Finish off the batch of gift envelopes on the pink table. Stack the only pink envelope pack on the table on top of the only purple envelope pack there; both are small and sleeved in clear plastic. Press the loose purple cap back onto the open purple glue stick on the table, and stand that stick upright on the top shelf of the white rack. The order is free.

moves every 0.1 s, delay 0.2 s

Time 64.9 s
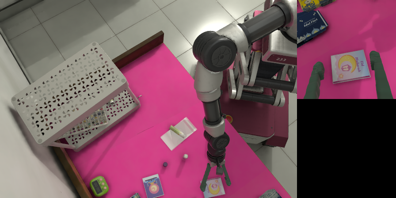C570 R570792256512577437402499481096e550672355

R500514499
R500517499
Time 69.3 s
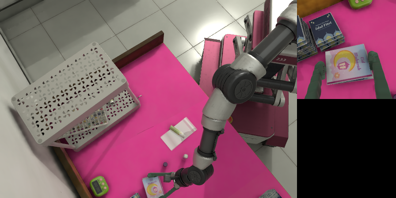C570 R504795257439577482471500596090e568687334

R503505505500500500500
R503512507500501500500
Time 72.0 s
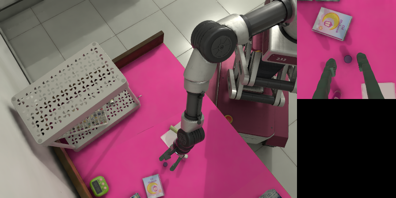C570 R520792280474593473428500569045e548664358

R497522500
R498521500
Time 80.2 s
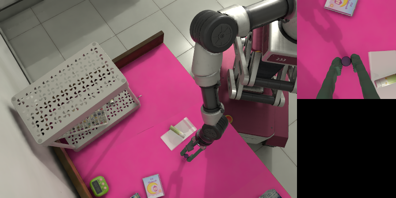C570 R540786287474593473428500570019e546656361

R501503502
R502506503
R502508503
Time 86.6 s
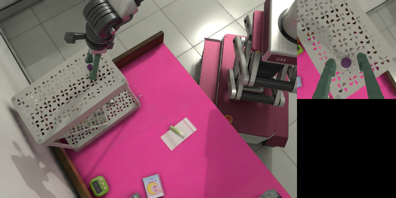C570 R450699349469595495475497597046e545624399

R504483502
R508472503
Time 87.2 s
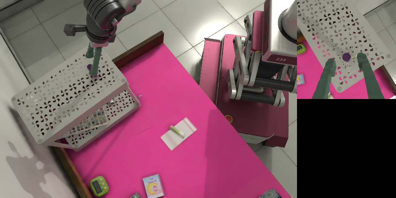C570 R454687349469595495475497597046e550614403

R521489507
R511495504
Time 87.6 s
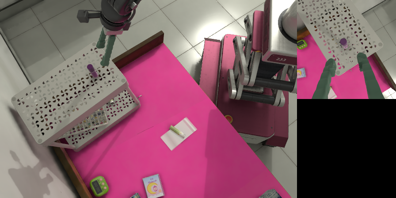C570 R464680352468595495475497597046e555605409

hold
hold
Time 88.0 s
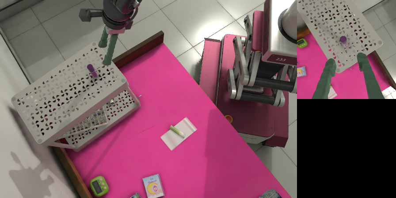C570 R465680352469595495475497597046e555605409

hold
hold
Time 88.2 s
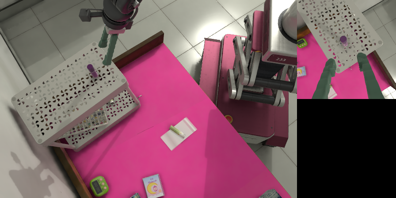C570 R465680352469595495475497597046e555605409

hold
hold
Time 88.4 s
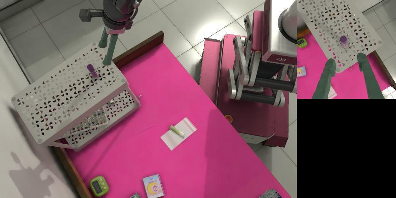C570 R465680352469595495475497597046e555605409

hold
hold
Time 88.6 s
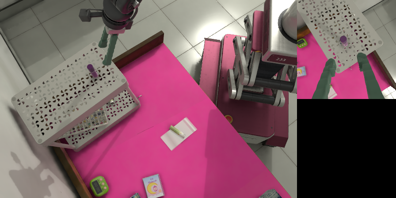C570 R465680352469595495475497597046e555605409

done
